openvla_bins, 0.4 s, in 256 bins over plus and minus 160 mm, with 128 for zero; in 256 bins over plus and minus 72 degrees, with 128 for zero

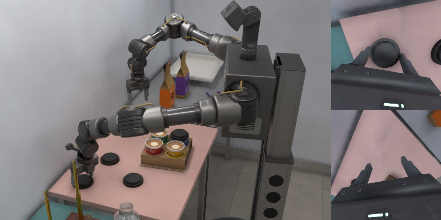R -140 -50 2004, -1 88 47, 85 -24 47, 82. L -353 289 1646, -22 75 63, 68 -34 65, 80. Base. Camera 1058, 1 -88 -47

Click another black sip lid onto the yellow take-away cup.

128 128 128 128 128 128 190 128 128 128 129 128 128 164 128 128 128
